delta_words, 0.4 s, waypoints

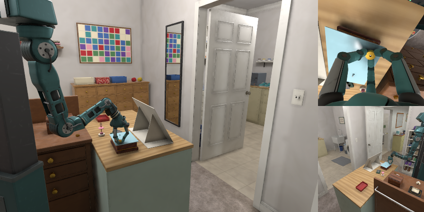R -241 466 1064, 1 100 0, -96 1 -27, 18, tips 0 -19 153, 15 8 152, -14 8 152. Base. Camera 545, 0 23 97, 100 -1 0

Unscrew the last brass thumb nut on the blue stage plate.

R left 1 up 4 ccw 16 close 15t500512495i490493494m509493494 B500500500
